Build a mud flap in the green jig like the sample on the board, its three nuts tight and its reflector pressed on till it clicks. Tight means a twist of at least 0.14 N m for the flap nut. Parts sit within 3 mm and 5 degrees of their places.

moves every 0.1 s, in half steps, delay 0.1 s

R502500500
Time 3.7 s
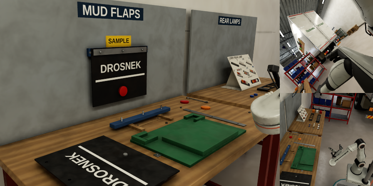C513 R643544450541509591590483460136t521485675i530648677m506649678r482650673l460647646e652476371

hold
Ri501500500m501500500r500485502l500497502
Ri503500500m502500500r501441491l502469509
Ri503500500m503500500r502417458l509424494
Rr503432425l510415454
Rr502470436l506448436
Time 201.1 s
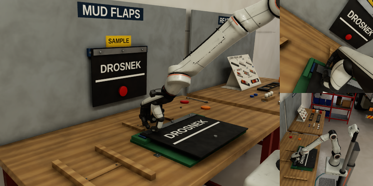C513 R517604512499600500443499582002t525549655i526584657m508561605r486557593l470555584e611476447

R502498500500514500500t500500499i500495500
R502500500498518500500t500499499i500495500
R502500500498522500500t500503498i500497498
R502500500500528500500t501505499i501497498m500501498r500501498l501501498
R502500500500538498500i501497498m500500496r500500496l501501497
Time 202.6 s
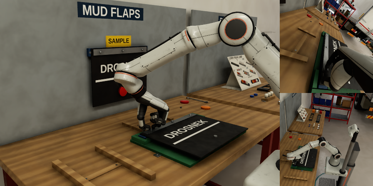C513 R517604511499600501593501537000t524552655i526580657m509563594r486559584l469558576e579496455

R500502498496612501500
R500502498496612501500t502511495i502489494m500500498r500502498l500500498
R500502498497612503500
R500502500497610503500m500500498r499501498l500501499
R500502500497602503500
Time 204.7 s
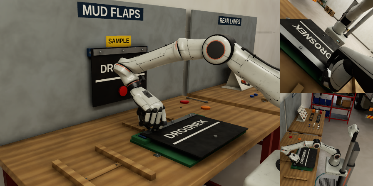C513 R516604511497600499586502449003t525549655i526583657m509564589r485561580l469560573e572513473

R504498499503386497500
R504496501503388497500m500500501r499500501l501500501
R504496501505388497500m500499507r499498506l502498504
R504496501504388499500m500499508l501499504
R504498499504388499500t499500500i499500500m500500509r500500505l501497507
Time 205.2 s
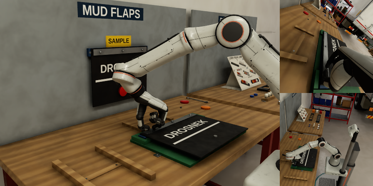C513 R517604511499600499586501550002t525550655i526583657m509563594r485559584l469558575e577498457

R502496501504394501500m500499508r500501505l501499504
R502496500504396501500r500500503
R502496500502400501500m500500503r500500503l501500502
R504498499502400501500m500501502r500499502l501499504
R504498501502406501500m500500502r500499502
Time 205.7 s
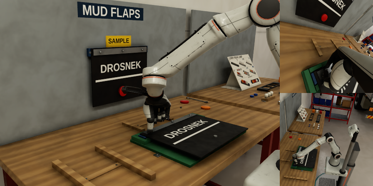C513 R517604512500600499507501600002t524550655i525584657m509561603r486559590l469556581e597482448

R504498499502418501500m500500502r500499502
R502498500500426502500r500499502
R502496500501442504500
R502496501501470504500r500499501
hold
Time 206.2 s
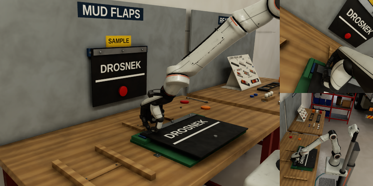C513 R516605512500600500444500583002t524550655i525584657m509561605r486558593l470556584e610477447

hold
hold
hold
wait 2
R504498499500504500500t500505500i501494500r500500501
R504498499500508500500
